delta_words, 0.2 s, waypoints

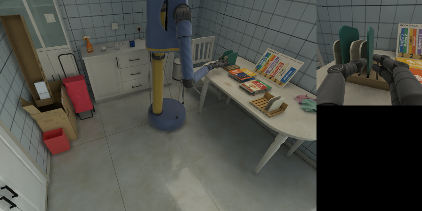R 837 904 1912, 82 7 56, 57 0 -82, 14, tips 0 -19 176, 15 18 179, -15 18 179. Base. Camera 1754, 1 64 77, 100 -1 0

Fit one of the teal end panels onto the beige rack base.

R right 13 down 2 away 11 tipaway 0 open 1t500500500i500500500m500500500 B500500500
